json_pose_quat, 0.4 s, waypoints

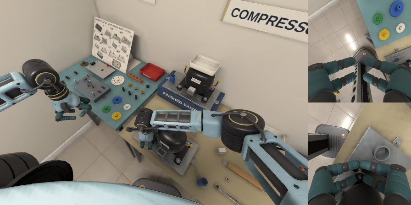R 344 104 849, 0 -1 -100, 99 17 0, 0, tips 19 -7 108, 19 7 108, -19 14 109, -19 -15 109. L 317 388 1037, 0 0 -100, 63 -77 0, 14, tips 19 15 109, 19 -15 109, -19 -15 109, -19 15 109. Base. Camera 125 19 1492, 58 13 -80, 22 -97 0
{"right": {"position": [0.344, 0.104, 0.849], "rotation": [0.004, 0.646, 0.764, -0.001], "gripper": 0.000, "thumb": [0.019, -0.007, 0.108], "index": [0.019, 0.007, 0.108], "middle": [-0.019, 0.014, 0.109], "ring": [-0.019, -0.015, 0.109]}, "left": {"position": [0.317, 0.388, 1.037], "rotation": [0.001, -0.942, -0.337, 0.001], "gripper": 0.014, "thumb": [0.019, 0.015, 0.109], "index": [0.019, -0.015, 0.109], "middle": [-0.019, -0.015, 0.109], "ring": [-0.019, 0.015, 0.109]}, "base": [0.000, 0.000, 0.000]}

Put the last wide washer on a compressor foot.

{"right": {"position": [0.344, 0.103, 0.844], "rotation": [0.004, 0.646, 0.763, 0.001], "thumb": [0.019, -0.006, 0.108], "index": [0.019, 0.005, 0.107], "middle": [-0.019, 0.011, 0.108], "ring": [-0.019, -0.012, 0.108]}, "left": {"ring": [-0.019, 0.015, 0.110]}}
